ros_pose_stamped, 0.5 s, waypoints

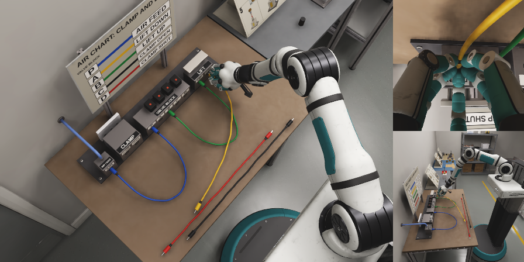R 703 -266 909, 67 7 -74, 54 64 54, 8, tips 0 -14 147, 15 -2 147, 7 9 145, -6 9 146, -9 -4 145. Base. Camera 240 367 2264, 25 -28 -93, -75 -66 0
pose: {position: {x: 0.7030, y: -0.2663, z: 0.9094}, orientation: {x: 0.382, y: 0.852, z: 0.180, w: 0.311}}
gripper: {position: 0.0082}
thumb: {thumb_x: 0.0000, thumb_y: -0.0138, thumb_z: 0.1469}
index: {index_x: 0.0150, index_y: -0.0017, index_z: 0.1468}
middle: {middle_x: 0.0070, middle_y: 0.0094, middle_z: 0.1448}
ring: {ring_x: -0.0061, ring_y: 0.0089, ring_z: 0.1458}
little: {little_x: -0.0091, little_y: -0.0038, little_z: 0.1454}
base: {forward: 0.0000, left: 0.0000, turn_left: 0.000}

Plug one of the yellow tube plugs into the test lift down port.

pose: {position: {x: 0.7098, y: -0.2663, z: 0.9099}, orientation: {x: 0.382, y: 0.851, z: 0.180, w: 0.312}}
gripper: {position: 0.0000}
thumb: {thumb_x: 0.0000, thumb_y: -0.0095, thumb_z: 0.1451}
index: {index_x: 0.0083, index_y: -0.0030, index_z: 0.1441}
middle: {middle_x: 0.0054, middle_y: 0.0082, middle_z: 0.1439}
ring: {ring_x: -0.0043, ring_y: 0.0060, ring_z: 0.1442}
little: {little_x: -0.0067, little_y: -0.0024, little_z: 0.1441}
base: {forward: 0.0002, left: 0.0000, turn_left: 0.000}
